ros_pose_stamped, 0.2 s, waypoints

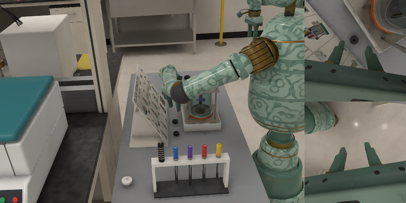R 389 -368 342, 0 0 -100, 87 -49 0, 44. L 490 203 101, -2 -17 -99, -99 11 0, 50. Base. Camera -481 1296 982, 63 -60 -50, -72 -70 -6
right_pose: {position: {x: 0.3889, y: -0.3681, z: 0.3417}, orientation: {x: 0.863, y: 0.505, z: 0.000, w: 0.001}}
right_gripper: {position: 0.0441}
left_pose: {position: {x: 0.4905, y: 0.2026, z: 0.1010}, orientation: {x: 0.665, y: -0.742, z: 0.056, w: 0.063}}
left_gripper: {position: 0.0496}
base: {forward: 0.0000, left: 0.0000, turn_left: 0.000}

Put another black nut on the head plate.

right_pose: {position: {x: 0.3888, y: -0.3680, z: 0.3419}, orientation: {x: 0.863, y: 0.504, z: 0.000, w: 0.001}}
left_pose: {position: {x: 0.4900, y: 0.2031, z: 0.0579}, orientation: {x: 0.665, y: -0.742, z: 0.058, w: 0.061}}
